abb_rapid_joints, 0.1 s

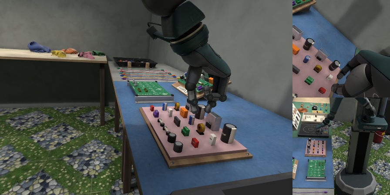R joints 90 40 122 -20 2, 79 -510 914, 3 -2 -100, -3 -100 2, 6, tips 15 31 124, 15 62 126, 6 44 74. Torso joints 725. Base. Camera -217 -301 1044, 91 -25 -33, -24 -97 8
MoveAbsJ [89.7,39.8,122.0,-19.9,2.5], vmax, fine, tool0;
g_MoveTo 6.5;
Set_thumb [15.1,31.5,124.2];
Set_index [15.5,62.1,125.5];
Set_middle [6.3,43.8,74.1];
Set_torso [724.7];
Set_base [0.0,0.0,0.0];

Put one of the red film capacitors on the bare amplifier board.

MoveAbsJ [89.8,44.2,120.8,-23.1,2.5], vmax, fine, tool0;
g_MoveTo 6.6;
Set_thumb [15.0,31.6,124.2];
Set_index [15.3,62.6,125.6];
Set_middle [6.3,43.7,73.8];
